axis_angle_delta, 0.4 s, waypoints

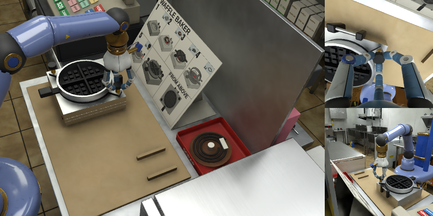R 565 189 125, 0 0 -100, -24 -97 0, 22, tips 0 -19 145, 16 10 145, -16 10 145. Base. Camera 256 -578 938, 37 56 -74, 88 -46 8

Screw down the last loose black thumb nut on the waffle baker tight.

position: 0.1 0.0 0.2; rotation: -0.01 0.00 -1.00 35.3; gripper: 2.9; thumb: 0.0 3.4 -2.4; index: -4.0 -2.4 -3.9; middle: 3.8 -2.4 -3.7
base: 0.0 -0.1 0.0
